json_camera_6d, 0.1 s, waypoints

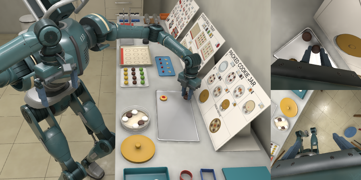R -240 10 796, -1 80 60, -60 48 -65, 110. L 265 29 1281, -2 80 60, 65 47 -60, 29. Base. Camera 821, 1 -80 -60
{"right": {"position": [-0.240, 0.010, 0.796], "rotation": [0.801, 0.370, -0.471, -0.599, 0.475, -0.645], "gripper": 0.110}, "left": {"position": [0.265, 0.029, 1.281], "rotation": [0.763, -0.380, 0.523, 0.646, 0.467, -0.604], "gripper": 0.029}, "base": [0.000, 0.000, 0.000]}

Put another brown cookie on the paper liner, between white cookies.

{"right": {"position": [-0.240, 0.010, 0.797], "rotation": [0.801, 0.370, -0.471, -0.599, 0.475, -0.645], "gripper": 0.110}, "left": {"position": [0.255, 0.011, 1.260], "rotation": [0.818, -0.334, 0.469, 0.575, 0.510, -0.640], "gripper": 0.027}, "base": [0.001, 0.000, 0.000]}
